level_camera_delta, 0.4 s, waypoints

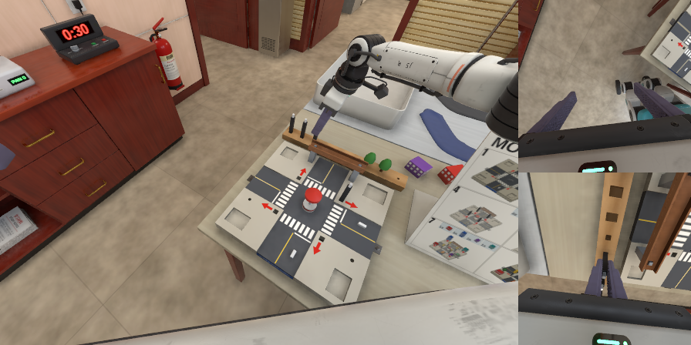R 188 466 526, -18 98 12, -55 0 -83, 11. L -366 181 152, 0 100 0, 99 0 13, 128. Base. Camera 1344, 0 80 60, 100 0 0

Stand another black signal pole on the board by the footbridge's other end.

R492426483500500500489 L500500500 B500500500
